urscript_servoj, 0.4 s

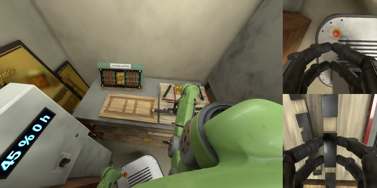R joints 42 -37 79 71 122 145 -73, 330 -428 837, 2 -2 -100, -89 46 -3, 15, tips 19 -15 146, 18 16 146, -18 16 146, -18 -16 146. L joints -27 -46 27 73 17 -64 135, 158 157 492, 0 0 -100, 0 -100 0, 0, tips 18 9 146, 18 -4 146, -18 -6 146, -18 6 146. Torso joints 652. Base. Head -22 50. Camera 101 -30 1494, 59 -24 -77, -38 -92 0
servoj([0.7412, -0.6481, 1.3817, 1.2360, 2.1313, 2.5271, -1.2716]) # right
rq_move(224) # right
set_thumb([0.019, -0.015, 0.146]) # right
set_index([0.018, 0.016, 0.146]) # right
set_middle([-0.018, 0.016, 0.146]) # right
set_ring([-0.018, -0.016, 0.146]) # right
servoj([-0.4782, -0.8001, 0.4754, 1.2766, 0.3021, -1.1161, 2.3514]) # left
rq_move(255) # left
set_thumb([0.018, 0.009, 0.146]) # left
set_index([0.018, -0.004, 0.146]) # left
set_middle([-0.018, -0.006, 0.146]) # left
set_ring([-0.018, 0.006, 0.146]) # left
set_torso([0.652])
set_base([0.000, 0.000, 0.0000])
set_head([-0.3913, 0.8786])

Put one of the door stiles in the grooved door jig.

servoj([0.4417, -0.5914, 1.2887, 1.3101, 2.1135, 2.5430, -0.9760]) # right
rq_move(253) # right
set_thumb([0.019, 0.008, 0.135]) # right
set_index([0.018, -0.016, 0.129]) # right
set_middle([-0.018, -0.016, 0.129]) # right
set_ring([-0.018, 0.015, 0.130]) # right
servoj([-0.4773, -0.8000, 0.4753, 1.2765, 0.3024, -1.1158, 2.3503]) # left
set_thumb([0.018, 0.006, 0.145]) # left
set_index([0.018, -0.001, 0.145]) # left
set_middle([-0.018, -0.003, 0.144]) # left
set_ring([-0.018, 0.002, 0.145]) # left
